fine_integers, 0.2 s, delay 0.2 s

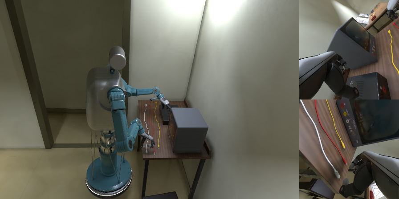R 280 -302 43, -12 -46 -88, 97 -24 -1, 22, tips 17 20 107, 17 70 108, 6 44 75. L 562 39 138, 29 -24 -93, -38 86 -34, 27, tips 16 -15 111, 17 -70 108, 6 -44 75. Base. Camera -92 -1327 1149, 28 81 -51, 96 -27 8
28032,-30174,4341,21983,17170,-5601,2209,1655,1982,10717,1684,7005,10794,592,4376,7469,56189,3928,13842,-6436,27968,-4440,2741,1579,-1463,11068,1683,-7036,10755,592,-4371,7469,0,0,0

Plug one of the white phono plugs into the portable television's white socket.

27867,-30080,4069,22124,16980,-5585,1561,1676,2291,10647,1737,6557,10775,593,4372,7365,59596,-727,11716,-6613,27918,-4802,1800,1645,-1992,10582,1714,-6701,10662,594,-4366,7363,-27,-12,-1
